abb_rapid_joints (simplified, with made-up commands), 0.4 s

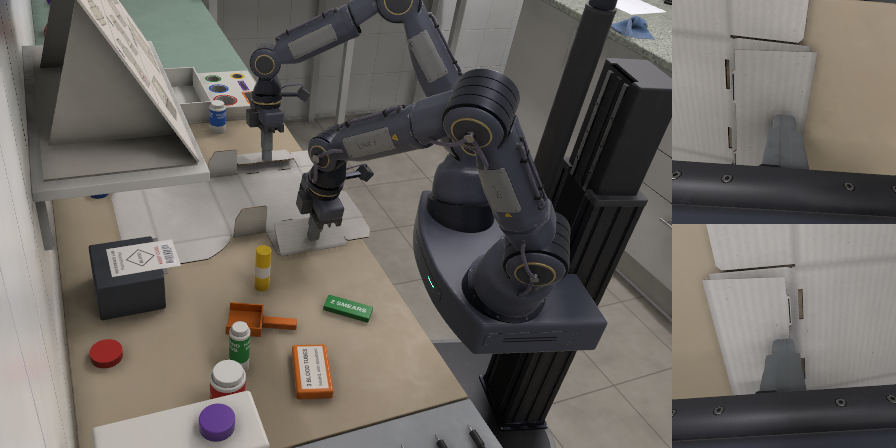R joints 5 33 -9 84 -7 63 -24, 506 -296 31, -4 16 -99, -25 95 17, 0. L joints -19 36 11 104 -24 46 60, 429 6 31, 5 -16 -99, -26 95 -17, 0. Torso joints 399. Base. Camera 618 1041 826, -18 -79 -59, -98 14 11
T_ROB_R: MoveAbsJ [4.8,33.1,-9.2,84.4,-6.7,62.8,-23.7], v10, fine, tool0;
T_ROB_R: g_MoveTo 0.0;
T_ROB_L: MoveAbsJ [-18.8,35.6,11.2,103.6,-24.0,46.4,60.0], v10, fine, tool0;
T_ROB_L: g_MoveTo 0.0;
Set_torso [399.2];
Set_base [0.0,0.0,0.0];

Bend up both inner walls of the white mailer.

T_ROB_R: MoveAbsJ [3.4,27.7,-12.9,84.0,-14.2,64.8,-23.6], v200, fine, tool0;
T_ROB_R: g_MoveTo 0.1;
T_ROB_L: MoveAbsJ [-20.6,27.7,11.8,106.9,-26.5,59.0,62.8], v200, fine, tool0;
Set_base [-0.1,0.0,0.0];
